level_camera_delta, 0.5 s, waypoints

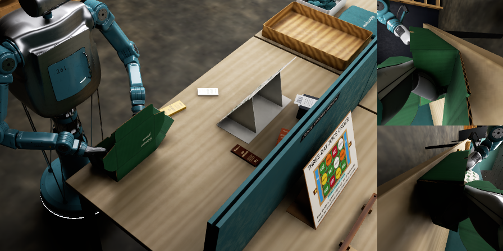R -294 1473 1165, 49 71 -51, 70 4 72, 5, tips 15 36 123, 21 56 123, 4 57 123. L -138 1481 1351, 59 71 -38, 59 -5 81, 0, tips 14 -38 123, 20 -50 124, 5 -50 123. Base. Camera 2300, 3 71 70, 100 -4 0

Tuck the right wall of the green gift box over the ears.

R501513500500500500495t502513496i499495499m500498500 L501511503500500499500t507466481i499521488m500512494 B500500500
